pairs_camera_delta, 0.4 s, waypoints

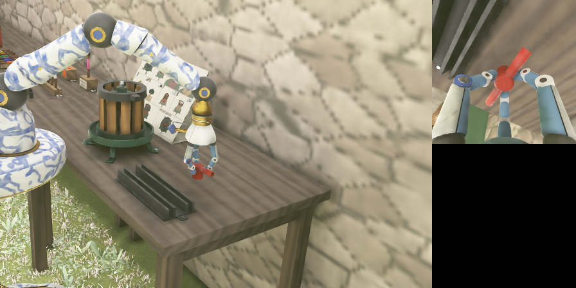R -53 74 1591, -7 92 39, 68 -24 69, 27, tips 0 -21 146, 19 12 145, -16 11 146. Base. Camera 764, 8 -92 -39

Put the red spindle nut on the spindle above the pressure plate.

position x=+1 y=-5 z=-2 rotation rx=+0.0 ry=+0.0 rz=+0.1 grip=-15 thumb thumb_x=+0 thumb_y=+33 thumb_z=-21 index index_x=-35 index_y=-25 index_z=-29 middle middle_x=+35 middle_y=-24 middle_z=-31 | base forward=+0 left=+0 turn_left=+0.0
